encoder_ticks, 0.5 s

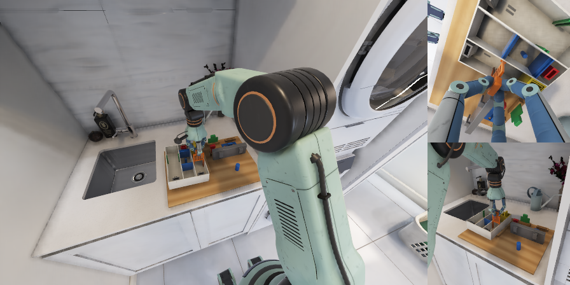R joints -13 23 86 -1 66 13, 502 114 131, -4 0 -100, 100 -1 -4, 6, tips 0 -17 146, 5 5 144, -8 5 144. Torso joints 274. Base. Head -18 43. Camera 51 184 609, 69 -22 -69, -31 -95 0
1905,2308,3025,2035,2796,2200,6,0,-17,146,5,5,144,-8,5,144,274,0,0,2048,1843,2543

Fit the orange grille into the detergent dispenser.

1904,2316,3036,2035,2777,2201,6,0,9,131,-2,-14,135,-2,-11,137,274,0,0,2048,1844,2543
